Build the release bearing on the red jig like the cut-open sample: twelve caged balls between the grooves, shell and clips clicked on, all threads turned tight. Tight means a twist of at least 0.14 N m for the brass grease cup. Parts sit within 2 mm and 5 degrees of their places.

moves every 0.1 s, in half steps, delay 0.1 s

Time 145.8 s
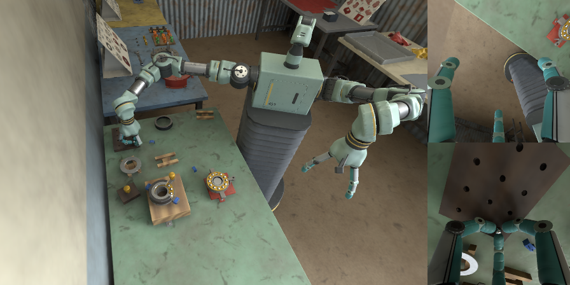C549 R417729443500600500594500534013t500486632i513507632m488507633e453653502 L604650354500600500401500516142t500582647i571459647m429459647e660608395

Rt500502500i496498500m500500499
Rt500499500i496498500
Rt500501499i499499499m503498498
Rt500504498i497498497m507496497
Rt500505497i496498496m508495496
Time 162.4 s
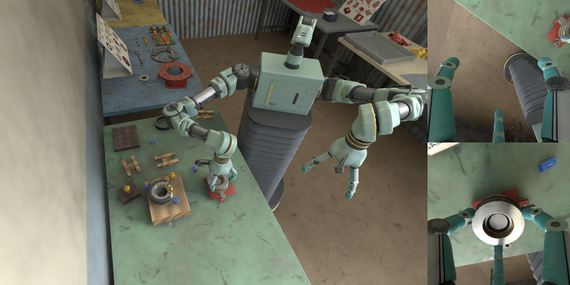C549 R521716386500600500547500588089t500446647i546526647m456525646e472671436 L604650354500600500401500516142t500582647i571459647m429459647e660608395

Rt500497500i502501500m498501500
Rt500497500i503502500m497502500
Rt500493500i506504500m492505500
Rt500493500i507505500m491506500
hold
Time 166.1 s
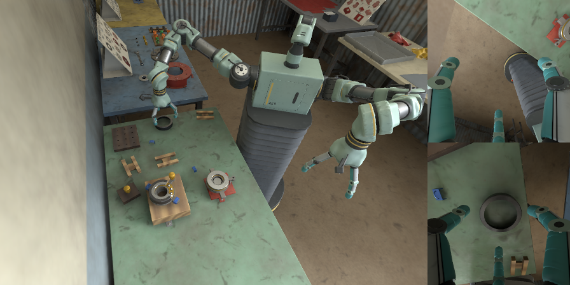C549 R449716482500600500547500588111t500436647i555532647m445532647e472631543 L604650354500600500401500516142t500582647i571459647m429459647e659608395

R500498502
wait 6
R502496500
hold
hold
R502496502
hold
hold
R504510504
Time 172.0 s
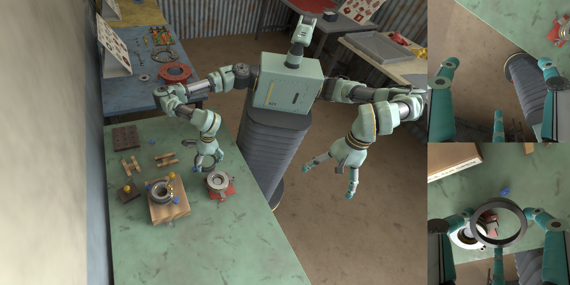C549 R508708402500600500547500588093t500444647i548528647m454526647e461664452 L604650354500600500401500516142t500582647i571459647m429459647e660607395

R567502417
R546504443
Ri460478488m540479487
hold
hold
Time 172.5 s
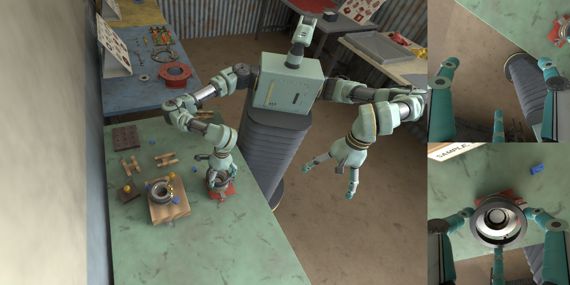C549 R520709386500600500547500588093t500444647i548528647m454526647e472665435 L604650354500600500401500516142t500582647i571459647m429459647e660607395

hold
hold
hold
hold
R502510502
R504522502
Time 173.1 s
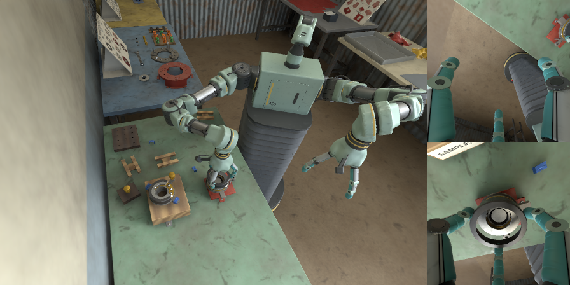C549 R520709386500600500547500588093t500444647i548528647m454526647e472665435 L604650354500600500401500516142t500582647i571459647m429459647e660607395

R504530502
R502532502
R502528502
R502526502
R502516504
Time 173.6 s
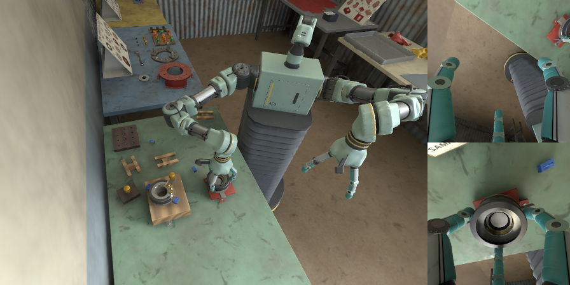C549 R521715386500600500547500588093t500444647i548528647m454526647e472668435 L604650354500600500401500516142t500582647i571459647m429459647e660607395

hold
hold
R502498502
Ri459479488
hold
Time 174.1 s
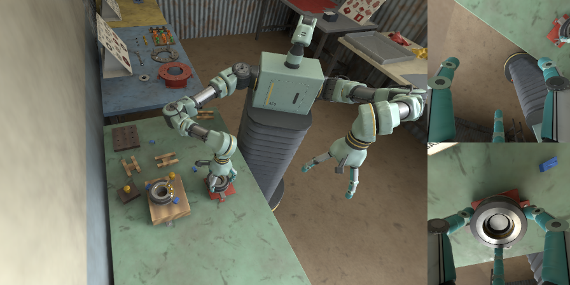C549 R521717386500600500547500588093t500444647i548528647m454527647e472670436 L604650354500600500401500516142t500582647i571459647m429459647e660607395

hold
R502504502
R502512502
R502520502
R502526502
R502526502
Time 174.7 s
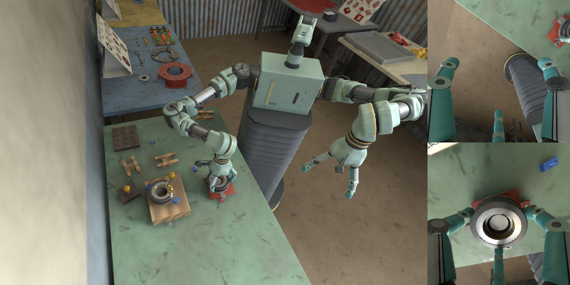C549 R521717386500600499547500588093t500445647i548528647m454527646e472670436 L604650354500600500401500516142t500582647i571459647m429459647e660607395

R502524502t500530495i461477489m538478488
R502514502
R502504502
R502496502
R502488502
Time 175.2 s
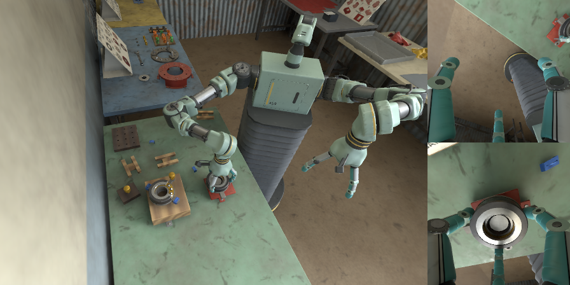C549 R521717386500600499547500588093t500445646i548528646m455527646e473670436 L604650354500600500401500516142t500582647i571459647m429459647e659608395

R502488502
hold
hold
hold
hold
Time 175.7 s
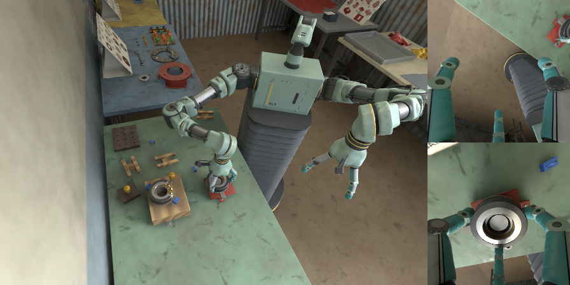C549 R521717386500600500547500588093t500445646i548528646m455527646e472670436 L604650354500600500401500516142t500582647i571459647m429459647e660607395

hold
hold
Rt500516499i479488498m520488497
Rt500499500i500500501m500500501
Rt500498500i501501500m499501500
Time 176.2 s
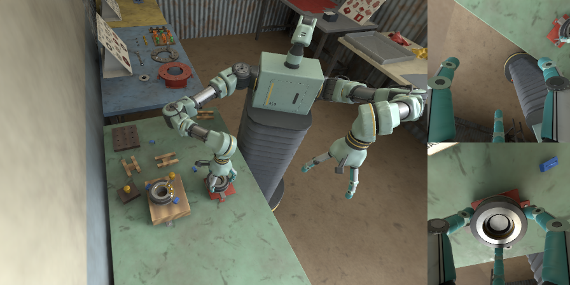C549 R521717386500600500547500588094t500444646i549528647m454527646e472670436 L604650354500600500401500516142t500582647i571459647m429459647e660607395

Rt500497500i502501500m498501500
Rt500497500i502501500m497501500
Rt500494500i505503500m493504500
Rm494503500
Rt500497500i502501500
